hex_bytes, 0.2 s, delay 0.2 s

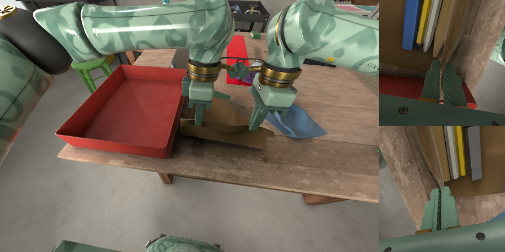R 175 274 218, -2 98 -18, 14 18 97, 2. L 27 274 240, -2 99 -15, -15 -15 -98, 7. Base. Head 8 52. Camera 365, 0 79 62, 100 0 0

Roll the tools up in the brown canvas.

7FF8107FB800800800FFF8007F17F6800800800F25800800800800800
